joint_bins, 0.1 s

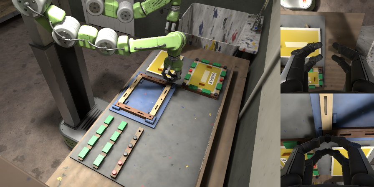R joints -27 34 27 37 149 116 -11, 586 95 75, 0 14 -99, -100 0 0, 10, tips 18 -11 144, 18 14 145, -18 4 144, -18 -4 144. L joints 30 -7 68 57 105 165 -15, 455 413 152, 0 0 -100, 0 100 0, 24, tips 18 20 146, 18 -20 147, -18 -20 147, -18 20 147. Torso joints 723. Base. Camera 800 -720 813, -31 62 -72, 89 45 0

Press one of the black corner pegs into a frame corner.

128 129 125 128 130 125 130 0 128 128 128 128 128 128 128 128 128 128 128 128 128 128 128 128 128 128 128 49 128 128 128 128 128 128 128 128 128 128 128 128 128 128 128 128
